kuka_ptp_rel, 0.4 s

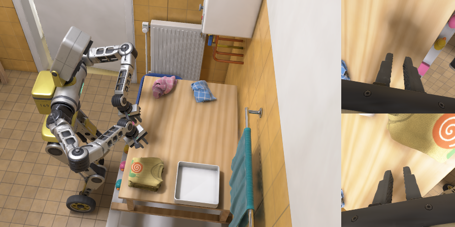R joints 118 58 -121 123 -100 59 119, 449 -203 976, 40 13 -91, -70 -59 -40, 20. L joints 109 -1 -104 101 -97 84 15, 401 -52 976, 40 13 -91, -91 -3 -41, 20. Torso joints 402. Base. Camera 574 -1195 2484, 0 62 -78, 100 5 4

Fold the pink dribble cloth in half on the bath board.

R: PTP_REL {A1 0.00, A2 0.08, A3 -0.01, A4 0.02, A5 0.00, A6 -0.02, A7 -0.05}
SET_base({forward 0.0, left 0.0, turn_left 13.27})
